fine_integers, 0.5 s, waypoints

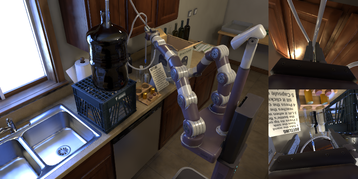R 495 -188 1125, 85 40 -33, -42 91 0, 94. L 681 -125 1488, 88 -44 17, 45 89 0, 9. Base. Camera -273 1071 2012, 55 -61 -57, -74 -67 -1
49549,-18819,112488,-4139,18756,2993,9400,68118,-12499,148766,3245,13722,-3909,935,0,0,0

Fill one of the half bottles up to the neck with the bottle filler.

49607,-18741,112532,-4128,18753,2980,9400,68036,-12680,148832,3224,13724,-3882,0,-13,-24,1
